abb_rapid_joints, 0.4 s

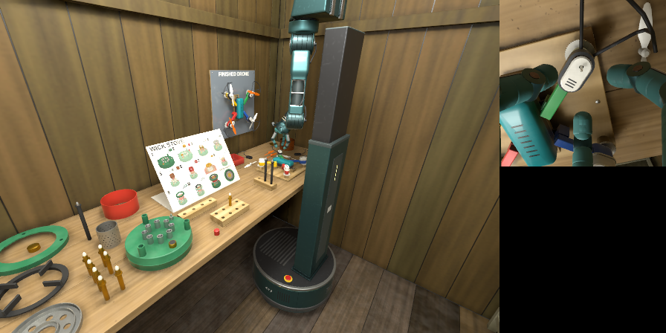R joints 60 -14 113 40 -105 80, 248 -148 894, 6 -6 -100, -68 -74 0, 49, tips 0 -33 152, 28 16 152, -28 16 152. Torso joints 822. Base. Camera -511 1040 1352, 60 -69 -40, -75 -66 1
MoveAbsJ [60.2,-14.2,113.5,40.5,-104.8,79.6], vmax, fine, tool0;
g_MoveTo 49.0;
Set_thumb [0.0,-33.0,152.2];
Set_index [28.1,16.2,152.1];
Set_middle [-28.5,16.4,152.3];
Set_torso [821.6];
Set_base [0.0,0.0,0.0];

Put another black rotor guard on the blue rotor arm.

MoveAbsJ [64.7,-18.4,120.3,38.7,-107.4,56.4], vmax, fine, tool0;
g_MoveTo 49.5;
Set_thumb [0.0,-32.8,151.9];
Set_index [28.5,16.3,152.1];
Set_middle [-28.9,16.5,152.3];
